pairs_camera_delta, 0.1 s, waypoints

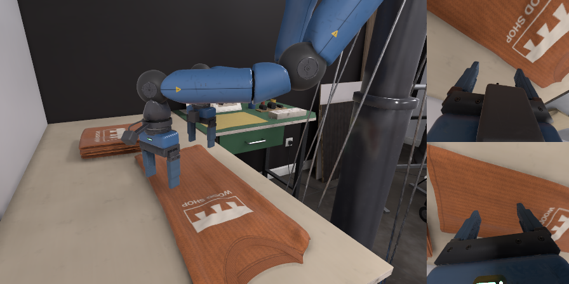R -43 -5 867, -1 93 36, 77 23 -59, 80. L -131 88 623, 0 94 35, 77 22 -60, 81. Base. Camera 1214, 0 -94 -35

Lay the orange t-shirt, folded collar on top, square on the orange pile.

R: position x=+37 y=+26 z=-31 rotation rx=-0.2 ry=+9.8 rz=+3.4 | L: position x=-1 y=-1 z=+36 rotation rx=-0.1 ry=+9.5 rz=+3.5 | base forward=+0 left=+0 turn_left=+0.0
